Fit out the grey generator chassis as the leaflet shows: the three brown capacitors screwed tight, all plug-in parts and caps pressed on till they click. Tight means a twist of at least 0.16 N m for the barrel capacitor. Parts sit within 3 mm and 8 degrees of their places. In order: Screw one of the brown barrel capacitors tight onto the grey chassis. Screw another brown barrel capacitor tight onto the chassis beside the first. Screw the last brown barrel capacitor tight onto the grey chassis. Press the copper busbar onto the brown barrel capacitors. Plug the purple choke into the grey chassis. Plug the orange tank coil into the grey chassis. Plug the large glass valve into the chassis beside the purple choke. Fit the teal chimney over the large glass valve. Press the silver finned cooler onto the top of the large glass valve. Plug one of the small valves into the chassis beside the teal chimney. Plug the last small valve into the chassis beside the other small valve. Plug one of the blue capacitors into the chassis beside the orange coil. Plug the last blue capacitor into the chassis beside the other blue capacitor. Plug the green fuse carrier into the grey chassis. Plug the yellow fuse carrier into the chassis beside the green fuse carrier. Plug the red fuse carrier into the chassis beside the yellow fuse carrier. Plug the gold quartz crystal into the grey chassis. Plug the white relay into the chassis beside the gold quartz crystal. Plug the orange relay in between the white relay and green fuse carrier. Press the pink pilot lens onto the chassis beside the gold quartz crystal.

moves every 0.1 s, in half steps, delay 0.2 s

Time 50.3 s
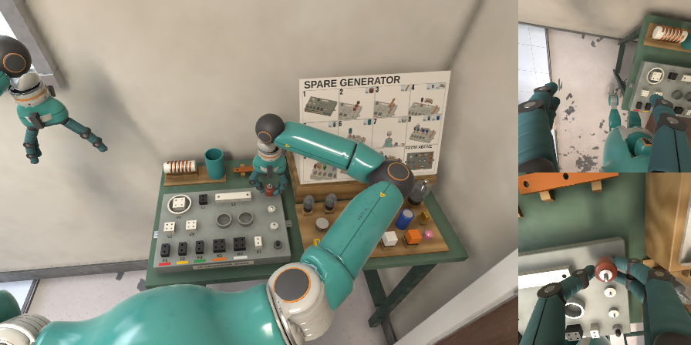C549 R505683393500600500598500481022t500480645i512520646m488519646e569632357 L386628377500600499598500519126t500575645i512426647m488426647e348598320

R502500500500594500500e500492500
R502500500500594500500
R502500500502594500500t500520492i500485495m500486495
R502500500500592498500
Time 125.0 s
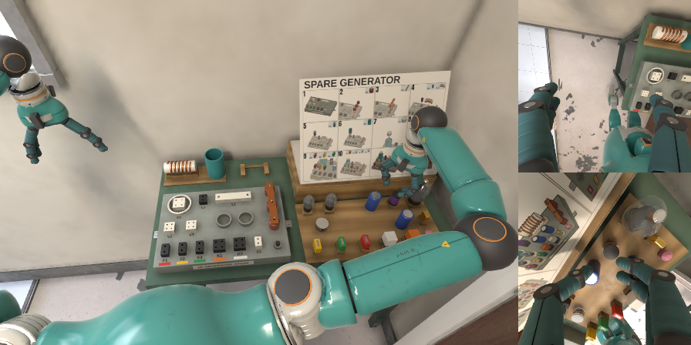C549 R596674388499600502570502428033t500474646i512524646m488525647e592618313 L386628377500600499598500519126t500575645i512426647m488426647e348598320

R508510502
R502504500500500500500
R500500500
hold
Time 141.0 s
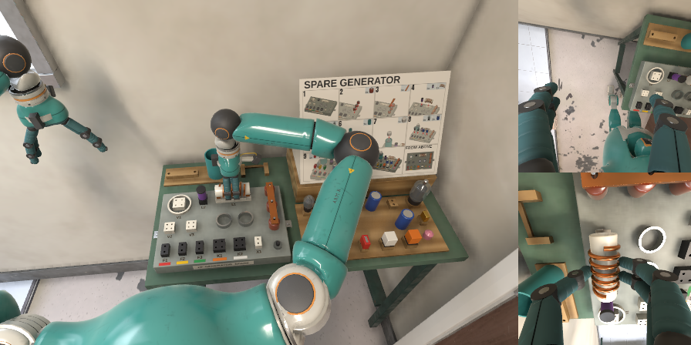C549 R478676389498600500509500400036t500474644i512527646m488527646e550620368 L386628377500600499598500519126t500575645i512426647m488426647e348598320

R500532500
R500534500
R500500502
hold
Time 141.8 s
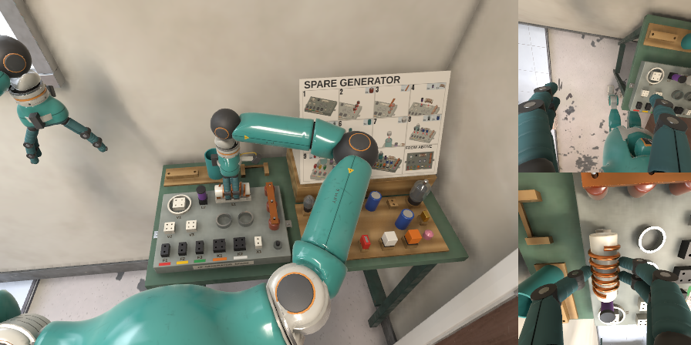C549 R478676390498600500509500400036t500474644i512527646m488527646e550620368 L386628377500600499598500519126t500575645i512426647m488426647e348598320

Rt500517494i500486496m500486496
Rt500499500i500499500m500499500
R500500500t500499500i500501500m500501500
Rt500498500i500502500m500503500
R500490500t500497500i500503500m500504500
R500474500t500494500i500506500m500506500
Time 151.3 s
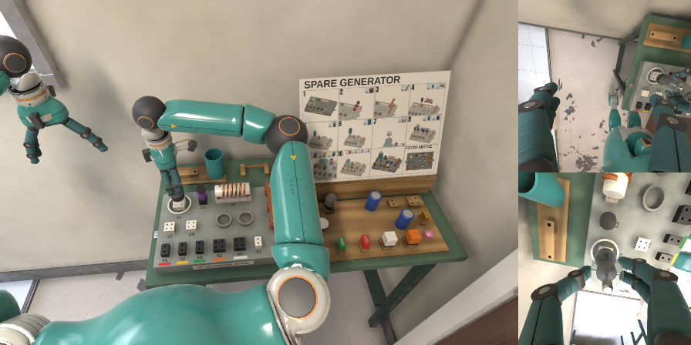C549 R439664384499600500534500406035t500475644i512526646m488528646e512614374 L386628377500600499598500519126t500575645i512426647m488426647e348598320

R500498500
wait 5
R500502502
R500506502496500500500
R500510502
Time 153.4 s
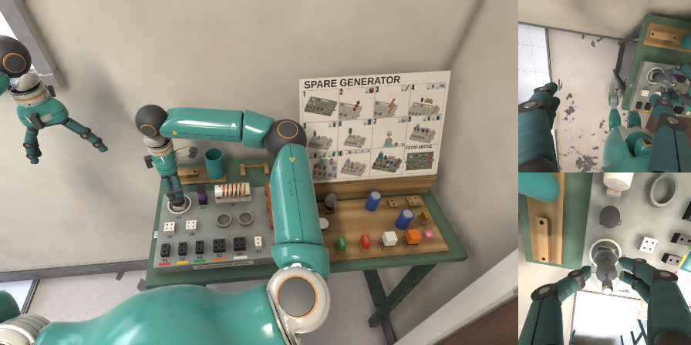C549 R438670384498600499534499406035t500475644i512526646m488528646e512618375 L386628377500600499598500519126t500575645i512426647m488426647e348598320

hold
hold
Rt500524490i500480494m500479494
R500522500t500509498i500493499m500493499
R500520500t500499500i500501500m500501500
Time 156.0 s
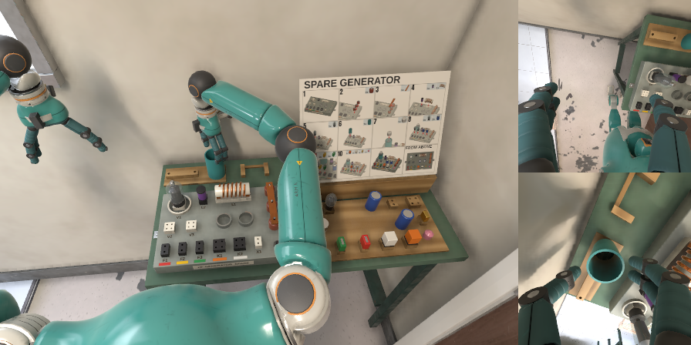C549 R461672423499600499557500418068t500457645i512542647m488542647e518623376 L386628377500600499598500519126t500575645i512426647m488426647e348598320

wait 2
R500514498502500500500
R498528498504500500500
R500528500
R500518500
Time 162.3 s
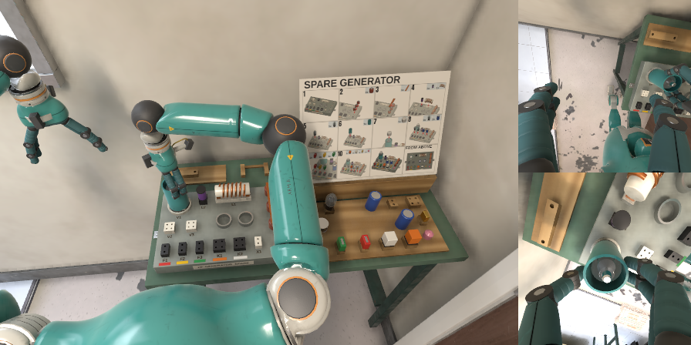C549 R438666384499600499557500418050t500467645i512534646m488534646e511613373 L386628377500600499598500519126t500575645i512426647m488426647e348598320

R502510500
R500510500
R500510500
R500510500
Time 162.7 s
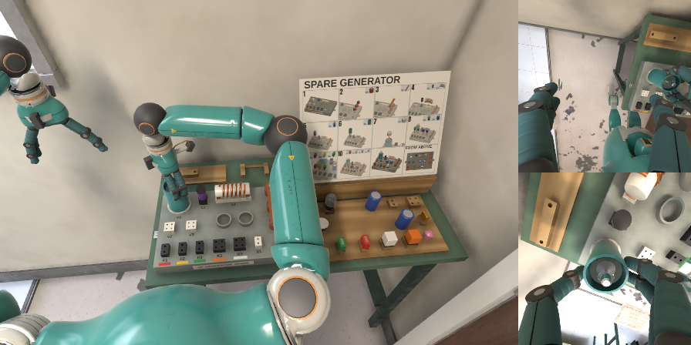C549 R438668384499600499557500418050t500467645i512534646m488534646e512614374 L386628377500600499598500519126t500575645i512426647m488426647e348598320

R500510500
R500512500
R500514500
R500516500
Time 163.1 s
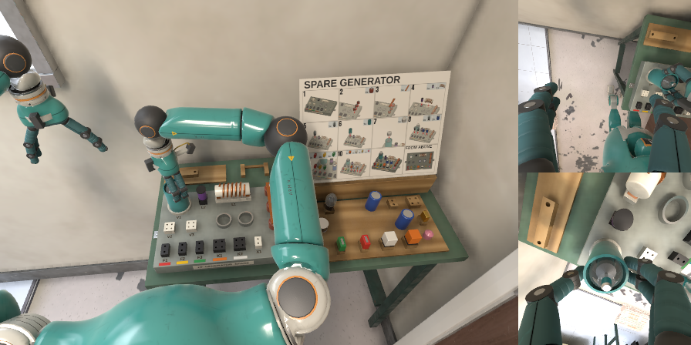C549 R438670384498600499557500418050t500467645i512534646m488534646e512615374 L386628377500600499598500519126t500575645i512426647m488426647e348598320

R500500500
hold
hold
hold
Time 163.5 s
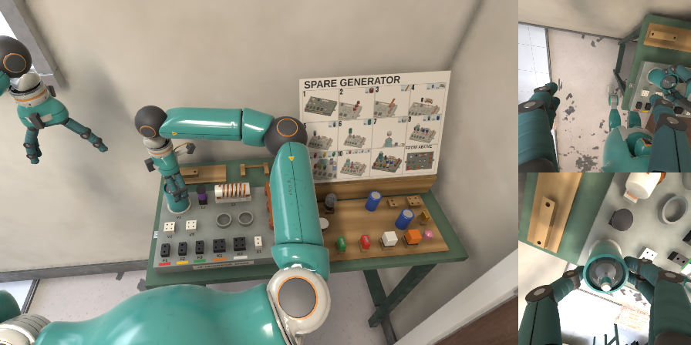C549 R438670384499600499557500418050t500467645i512534646m488534646e512615374 L386628378500600499598500519126t500575645i512426647m488426647e348598320

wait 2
Rt500518496i500486497m500486497
R500500500t500506499i500495499m500495499
R500498500t500499500i500501500m500501500
R500496500t500498500i500502500m500502500
R500480500t500497500i500503500m500503500
R502462500t500497500i500504500m500504500
R510448498500498500500t500497500m500503500
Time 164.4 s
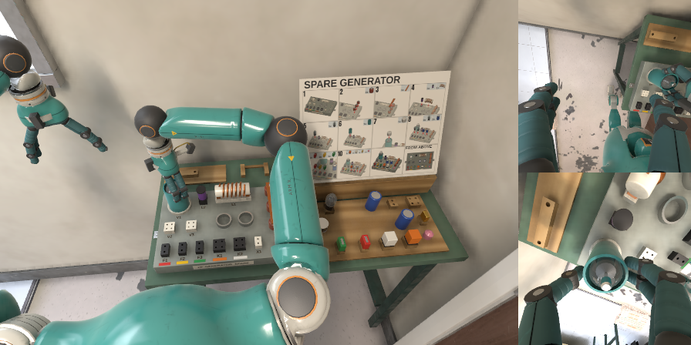C549 R438669384499600499557500418055t500464645i512536646m488536646e512614374 L386628377500600499598500519126t500575645i512426647m488426647e348598320

R524444496500496500500t500497500i500502500
R558458492500492500500
R592478488500488500500
R614500486500484500500
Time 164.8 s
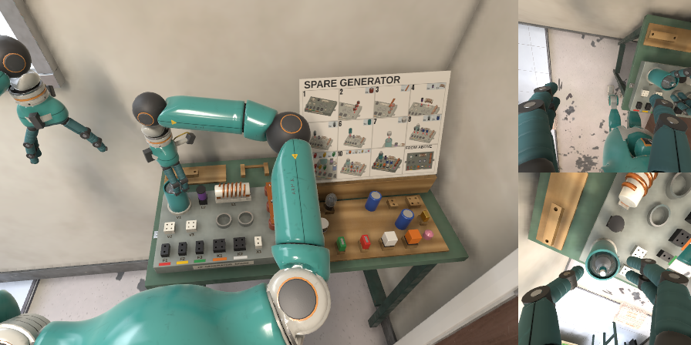C549 R441659383498600499559500419061t500461645i512539646m488539646e514610373 L386628377500600499598500519126t500575645i512426647m488426647e348598320

R624514484500482498500
R628520482500482498500e624512466
R628520482498482498500e622512454
R628520484498482498500e618516444
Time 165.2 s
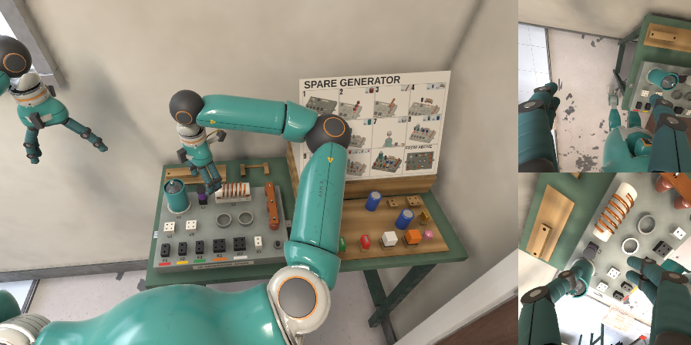C549 R468659379499600500569501427062t500460645i512539646m488539646e544612367 L386628378500600499598500519126t500575645i512426647m488426647e348598320

R628520484500482498500e614518432
R626520484500482500500e608516418
R626522484498482498500e600514408
R622528484500482498500
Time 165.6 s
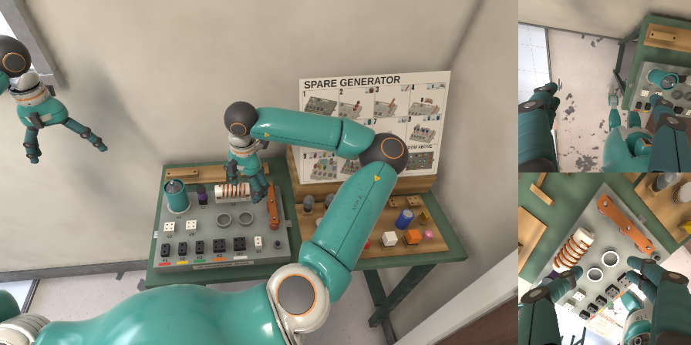C549 R496663375499600501578501437062t500460645i512539646m488539646e570615352 L386628377500600499598500519126t500575645i512426647m488426647e348598320

R614538484500484498500
R598548488500486498500
R582554490500488500500
R570554492500490500500
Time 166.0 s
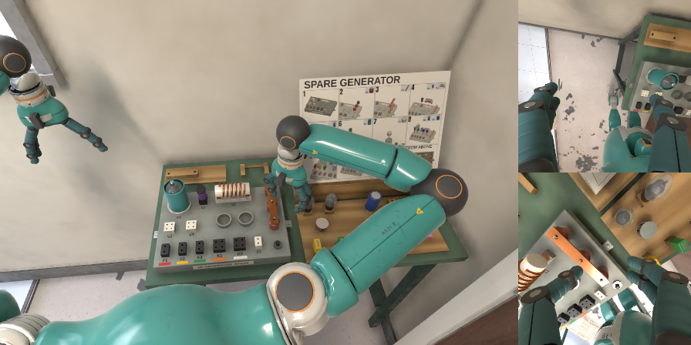C549 R522670372499600501585501448062t500460645i512539646m488539646e586618330 L386628377500600499598500519126t500575645i512426647m488426647e348598320

R560548492500490498500
R548538492500492498500
R540530494500494500500
R530524496
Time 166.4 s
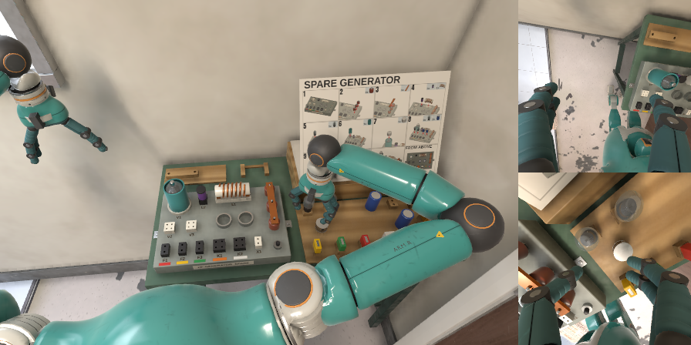C549 R536681370500600501589501455062t500460645i512539646m488539646e591617318 L386628377500600499598500519126t500575645i512426647m488426647e348598320

R520516498500498500500
R510508500
hold
R500500500
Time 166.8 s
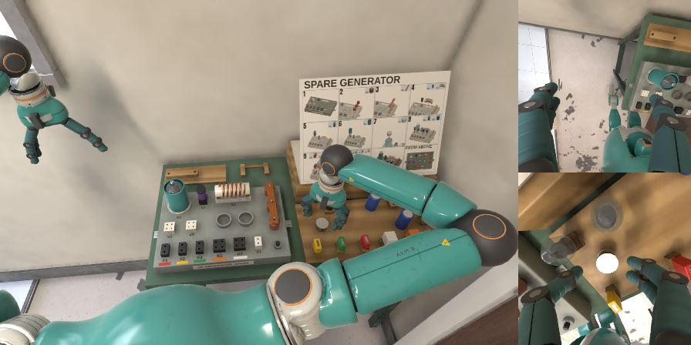C549 R542686369500600501590501457062t500460645i512539646m488539646e591617314 L386628377500600499598500519126t500575645i512426647m488426647e348598320

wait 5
R500516500t500505500i500495500m500495500
R500532502500498500500
R500532500t500505500i500495500m500495500
R500522500t500505500i500495500m500495500
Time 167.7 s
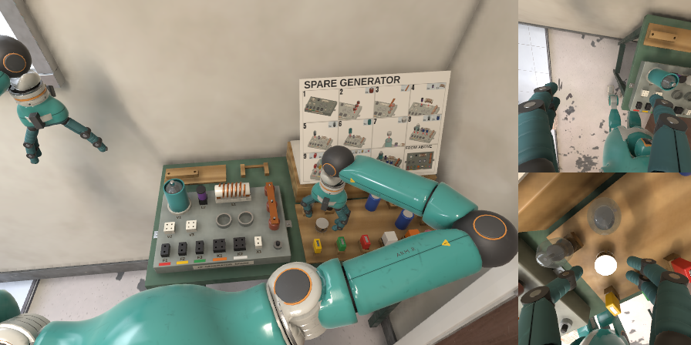C549 R542687369500600501590501457061t500461645i512539646m488538646e591617314 L386628377500600499598500519126t500575645i512426647m488426647e348598320

R500512500t500505500i500495500m500495500
Ri500497500m500497500
Rt500514497i500489498m500489498
Rt500505499i500496499m500496499
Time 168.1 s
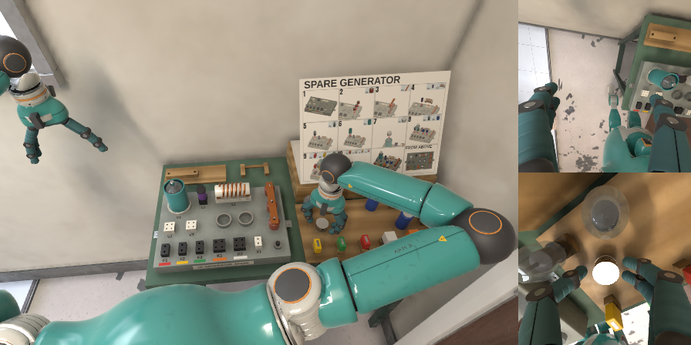C549 R542693369500600501591501458048t500467645i512533646m488532646e591617316 L386628377500600499598500519126t500575645i512426647m488426647e348598320

Rt500502501i500498501m500498501
Rt500502501i500497501m500498501
Rt500503501m500497501
Rt500504500i500495500m500495500
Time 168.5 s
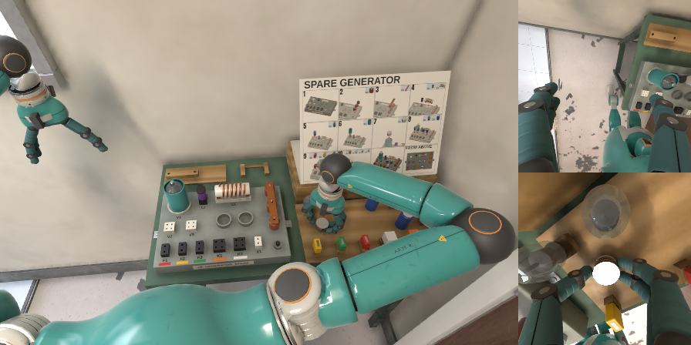C549 R542693369500600501591501458035t500474645i512527646m488527646e591617316 L386628377500600499598500519126t500575645i512426647m488426647e348598320

Rt500499500i500495500m500499500
Rt500505499i500496499m500496499
Rt500519493i500487496m500486496
Rt500531485i500479491m500477491
R500496500t500533482i500475489m500474489
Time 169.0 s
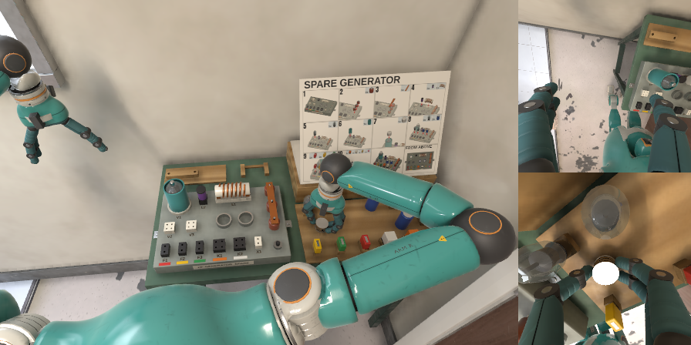C549 R542693369500600501591501458030t500476645i512523647m488524647e591617316 L386628377500600499598500519126t500575645i512426647m488426647e348598320

R500482500t500532483i500474489m500473489
R496464502
R482450504t500531484
R464440504
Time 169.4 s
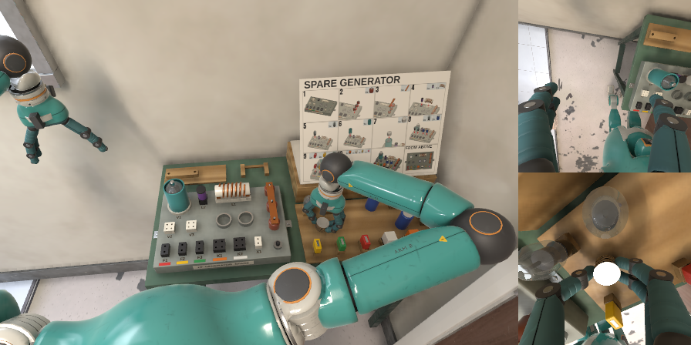C549 R542690369500600501591501458026t500480644i512522646m488523646e591617315 L386628377500600499598500519126t500575645i512426647m488426647e348598320

R446432508
R428430510
R404438514
R386450516e442496612
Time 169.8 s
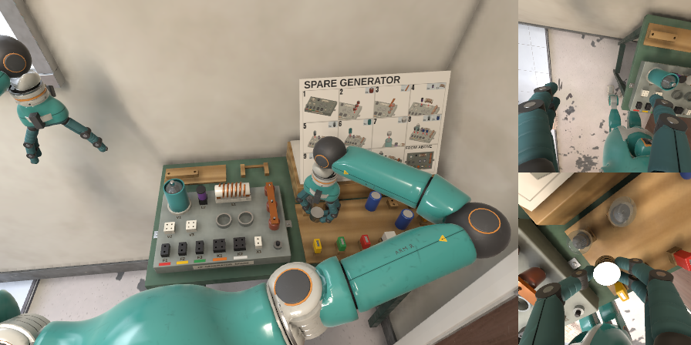C549 R533676371500600501591501458026t500480644i512522646m488523646e589617324 L386628377500600499598500519126t500575645i512426647m488426647e348598320

R378460518
R376462516
R376468516
R374470516
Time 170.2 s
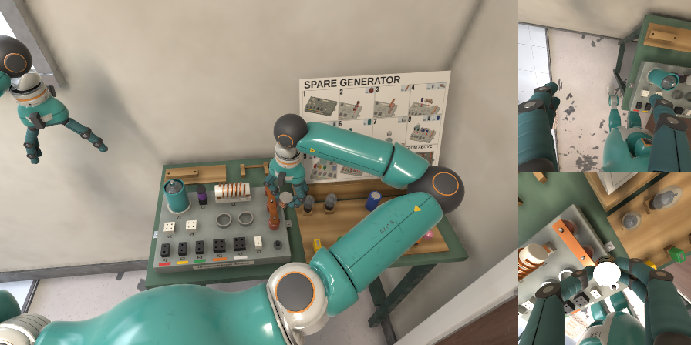C549 R511666374500600501591501458026t500480644i512522646m488523646e578617343 L386628378500600499598500519126t500575645i512426647m488426647e348598320

R374470516e388480574
R374468516e382476560
R376470514e382476546
R380472514
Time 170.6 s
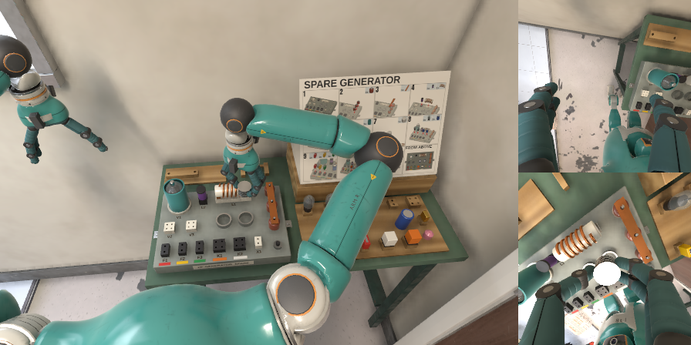C549 R480658378500600500591500458026t500480644i512522646m488523646e549612366 L386628378500600499598500519126t500575645i512426647m488426647e348598320

R392472514
R402476512
R414482510
R426488510
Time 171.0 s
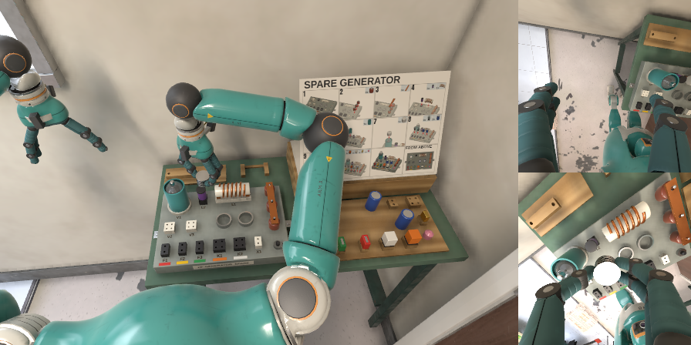C549 R455652381500600499591500458026t500480644i512522646m488523646e524609371 L386628377500600499598500519126t500575645i512426647m488426647e348598320

R442502508
R458514504
R478522502
R494522502
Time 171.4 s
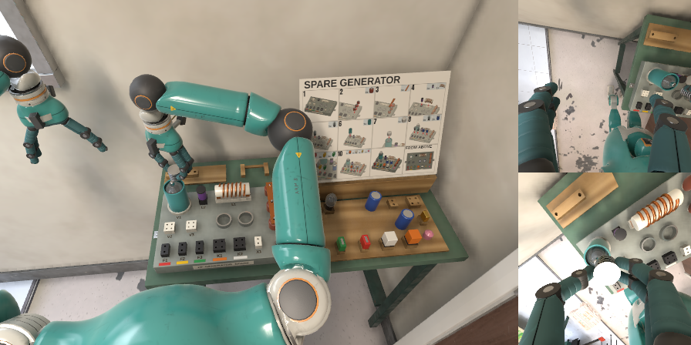C549 R440651383499600500591500458026t500480644i512522646m488523646e511609372 L386628377500600499598500519126t500575645i512426647m488426647e348598320

R500514500
hold
hold
hold
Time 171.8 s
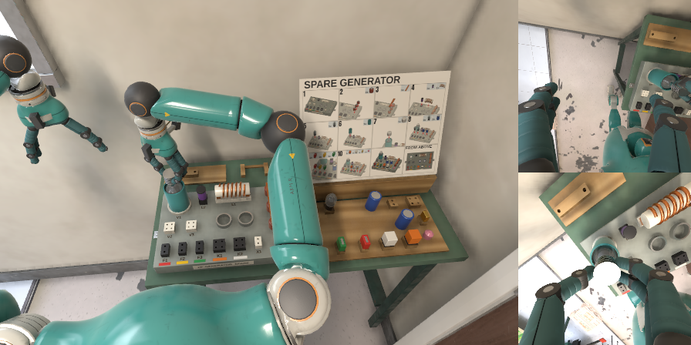C549 R438654383499600500591501458026t500480644i512522646m488523646e511610372 L386628377500600499598500519126t500575645i512426647m488426647e348598320

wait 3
R500502502498500498500
R498506502
R496510502498500496500
R496512502
R498512500
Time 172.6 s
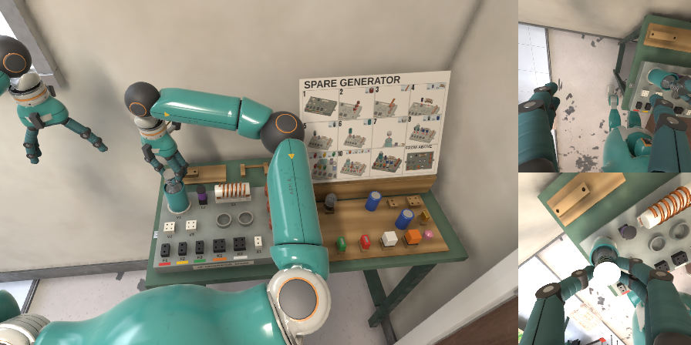C549 R438655384500600499591499458026t500480644i512522646m488523646e509611373 L386628377500600499598500519126t500575645i512426647m488426647e348598320

R500510500
R500510500
R500510500
R500510500
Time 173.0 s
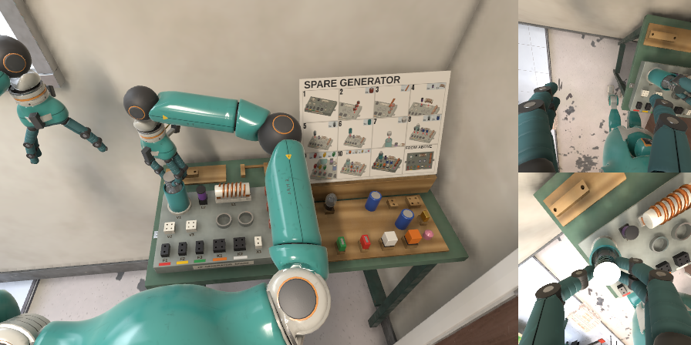C549 R438658384501600498591498458026t500480644i512522646m488523646e509612373 L386628377500600499598500519126t500575645i512426647m488426647e348598320

R500512500t500530485i500473488m500472488
R500514500
R500518500
R500522500
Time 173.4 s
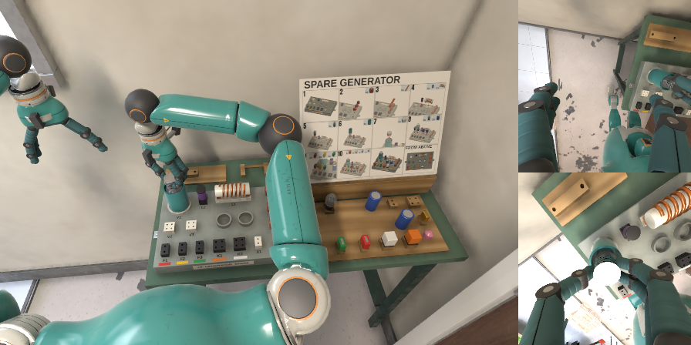C549 R438659384501600499591499458025t500480644i512522646m488523646e509613373 L386628377500600499598500519126t500575645i512426647m488426647e348598320

R500526500
R500528500t500531484i500474490m500474490
hold
R500500502
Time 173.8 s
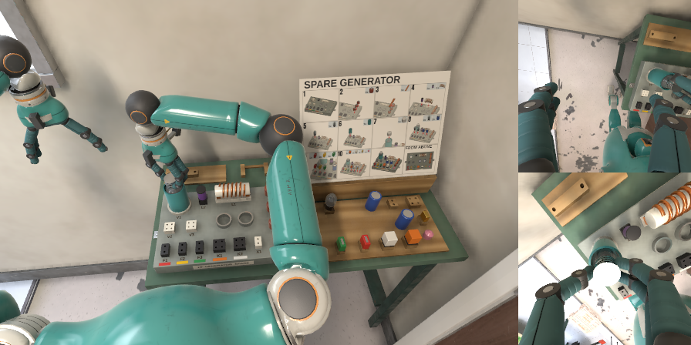C549 R438660384501600499591499458025t500480644i512522645m488523646e510613373 L386628377500600499598500519126t500575645i512426647m488426647e348598320

hold
hold
hold
hold
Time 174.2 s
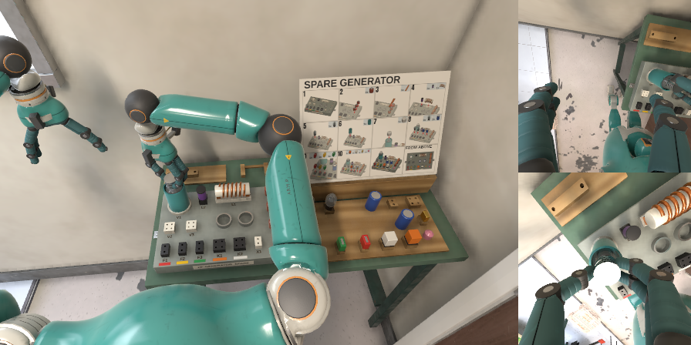C549 R438660384501600499591498458025t500480644i512522646m488523646e509613373 L386628377500600499598500519126t500575645i512426647m488426647e348598320

hold
Rt500521491i500482494m500482494
R500502500t500505498i500496499m500495499
R500500500t500499500i500501500m500501500
R500498500t500498500i500502500m500502500
R500484500t500497500i500503500m500503500
R502468500m500503500
R506450500i500502500
R516444500t500498500m500501500
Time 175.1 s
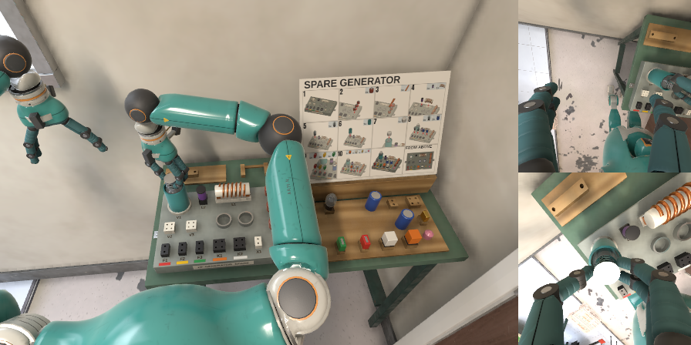C549 R438658384501600498591498458032t500476644i512525646m488526646e509612373 L386628378500600499598500519126t500575645i512426647m488426647e348598320

R546458500t500497501i500501500
R578478500t500497501i500501500e574472490
R602502500e602478486
R612518500t500498500e616502486
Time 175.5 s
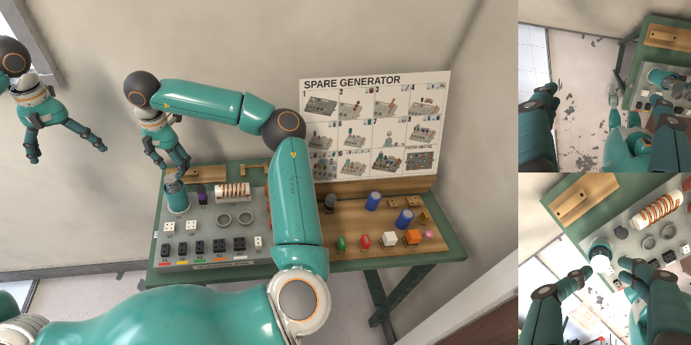C549 R443648384501600499591498458036t500474644i512527646m488528646e513608371 L386628377500600499598500519126t500575645i512426647m488426647e348598320

R616530500500500500500t500499500
R616532500
R616532500500500500500
R616530500
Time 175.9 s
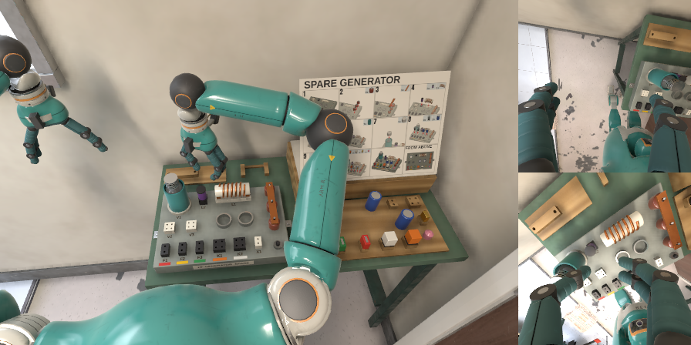C549 R470652383501600500591499458039t500471645i512527646m488528646e543608367 L386628377500600499598500519126t500575645i512426647m488426647e348598320

R616530500
R616532500
R612530500500500500500e588514430
R606528500
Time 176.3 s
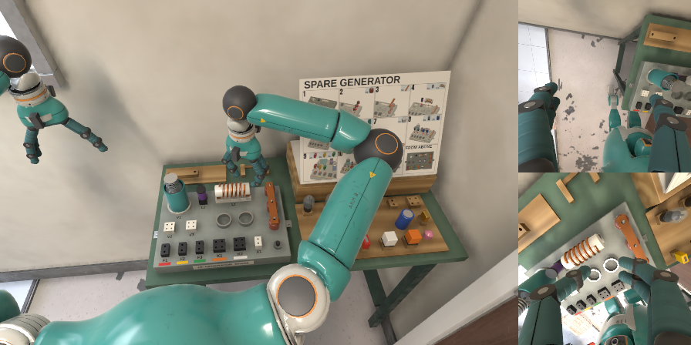C549 R495659383500600500591500458039t500471645i512527646m488528646e566614355 L386628377500600499598500519126t500575645i512426647m488426647e348598320

R594526498
R584524498
R574522500500500500500
R564522500
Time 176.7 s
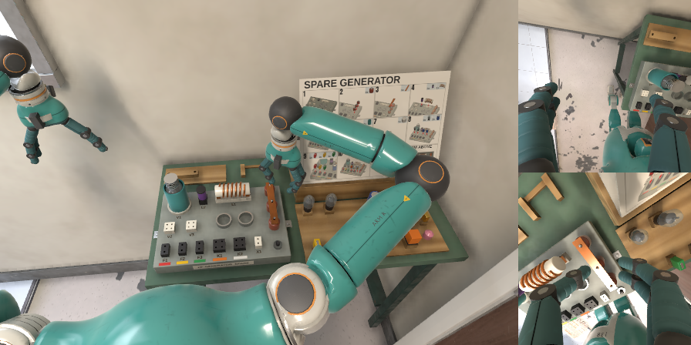C549 R517665383500600500591500458039t500471645i512527646m488528646e580617341 L386628377500600499598500519126t500575645i512426647m488426647e348598320

R550524500
R536526500
R526522500
R518516500
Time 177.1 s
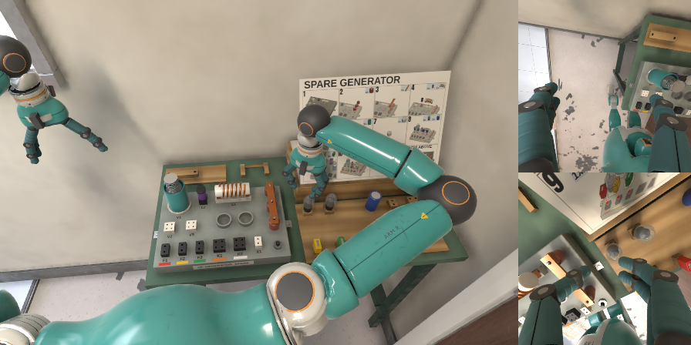C549 R530670383500600500591500458039t500471645i512527646m488528646e585618332 L386628377500600499598500519126t500575645i512426647m488426647e348598320

R508508500
hold
hold
hold
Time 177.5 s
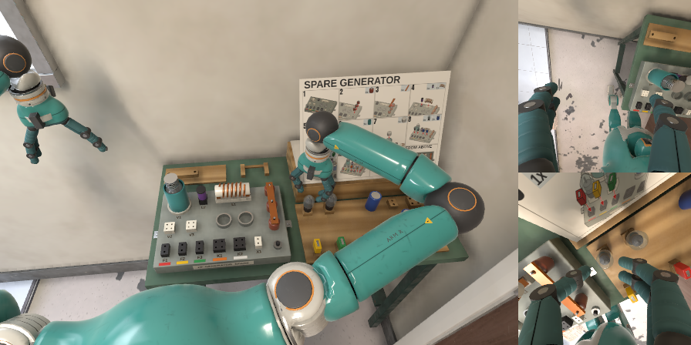C549 R534673383500600500591500458039t500471645i512527646m488528646e586618330 L386628377500600499598500519126t500575645i512426647m488426647e348598320

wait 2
R500516502500500502500
R498534502
R500540500
R500534500
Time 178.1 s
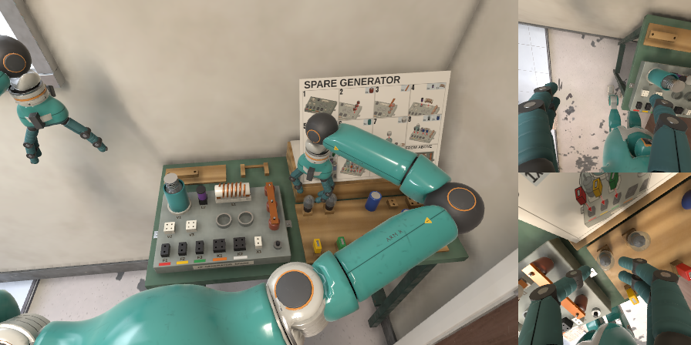C549 R533676383499600500591501458039t500471645i512527646m488528646e586619331 L386628377500600499598500519126t500575645i512426647m488426647e348598320

R500526500
R500516500
R500508500
hold
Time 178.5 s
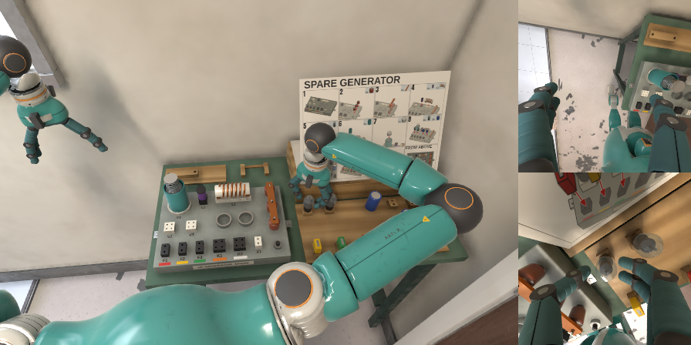C549 R533682383499600500591501458039t500471645i512527646m488528646e586619331 L386628377500600499598500519126t500575645i512426647m488426647e348598320

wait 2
Rt500508500i500492500m500492500
Rt500503500i500498500m500498500
Rt500513496i500489497m500489497
Rt500504500i500495500m500495500
